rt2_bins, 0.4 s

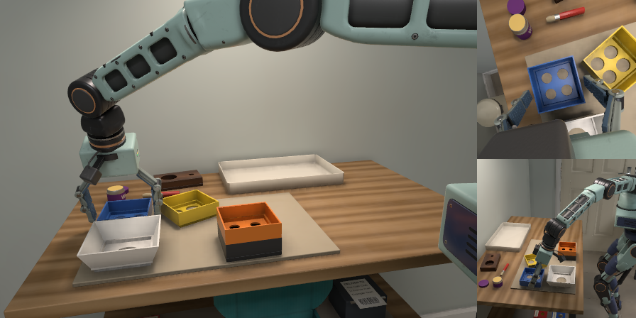R 434 637 37, 35 5 -94, 16 -99 1, 122. Camera -262 383 345, 96 1 -27, 0 -100 -3

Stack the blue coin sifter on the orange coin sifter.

0 128 128 127 128 128 128 82
